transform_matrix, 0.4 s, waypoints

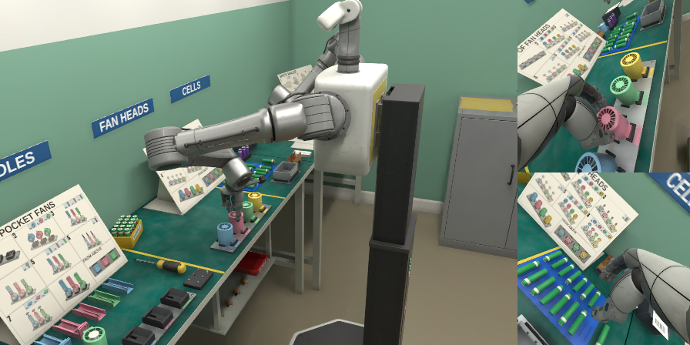R 573 -499 168, 0 0 -100, 96 26 1, 56, tips 13 15 134, 25 87 136, 7 87 136, -11 43 71. L 434 37 78, -1 -1 -100, -72 70 0, 45, tips 14 -20 134, 26 -81 135, 7 -81 135, -11 -47 60. Base. Camera -234 1318 863, 37 -84 -40, -92 -39 -4
right matrix: -0.263 0.965 0.005 0.573 0.965 0.263 0.003 -0.499 0.002 0.006 -1.000 0.168; gripper: 0.056; thumb: 0.013 0.015 0.134; index: 0.025 0.087 0.136; middle: 0.007 0.087 0.136; ring: -0.011 0.043 0.071
left matrix: -0.697 -0.717 -0.010 0.434 -0.717 0.697 -0.010 0.037 0.014 0.001 -1.000 0.078; gripper: 0.045; thumb: 0.014 -0.020 0.134; index: 0.026 -0.081 0.135; middle: 0.007 -0.081 0.135; ring: -0.011 -0.047 0.060
base: 0.000 0.000 0.000

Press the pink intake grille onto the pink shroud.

right matrix: -0.269 0.963 0.003 0.573 0.963 0.269 -0.007 -0.499 -0.007 0.001 -1.000 0.168; gripper: 0.057; thumb: 0.013 0.014 0.134; index: 0.025 0.086 0.136; ring: -0.011 0.044 0.071
left matrix: -0.697 -0.717 -0.006 0.434 -0.717 0.697 -0.003 0.037 0.006 0.002 -1.000 0.066; gripper: 0.031; thumb: 0.017 -0.062 0.119; index: 0.023 -0.059 0.130; middle: 0.006 -0.060 0.128
base: 0.000 0.001 0.000
